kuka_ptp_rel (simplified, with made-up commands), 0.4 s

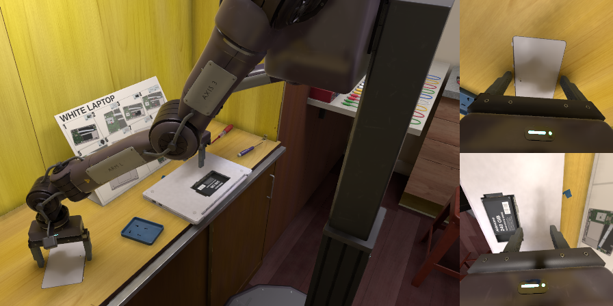R joints 21 11 -38 64 -54 -64 -3, 439 -80 831, 0 0 -100, 100 -2 0, 56. L joints 25 6 27 35 12 -60 -82, 488 398 772, 0 0 -100, 71 71 0, 103. Torso joints 937. Base. Camera -160 725 1501, 42 -73 -54, -85 -52 5

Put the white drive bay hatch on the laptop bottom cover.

R: PTP_REL {A1 -0.05, A2 0.03, A3 0.02, A4 0.10, A5 -0.03, A6 -0.03, A7 0.04}
L: PTP_REL {A1 -0.31, A2 -0.22, A3 -0.02, A4 0.56, A5 0.12, A6 -0.08, A7 0.01}
L: GRIP(99.9)
